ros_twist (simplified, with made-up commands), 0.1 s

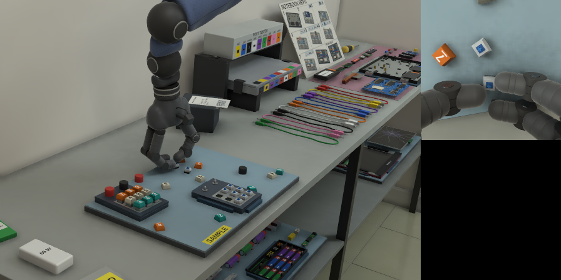R 790 36 27, -5 -14 -99, 37 92 -15, 4, tips 0 -16 159, 15 13 161, -15 9 159. Base. Camera 38 1236 654, 44 -82 -37, -86 -50 7

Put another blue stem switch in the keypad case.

twist: {linear: {x: -0.010, y: 0.010, z: 0.133}, angular: {x: 0.00, y: 0.00, z: 0.00}}
gripper: {position: 0.000}
thumb: {thumb_x: 0.000, thumb_y: 0.000, thumb_z: 0.000}
index: {index_x: 0.000, index_y: 0.000, index_z: 0.000}
middle: {middle_x: 0.000, middle_y: 0.000, middle_z: 0.000}
cmd_vel: {linear: {x: 0.000, y: 0.000}, angular: {z: 0.00}}
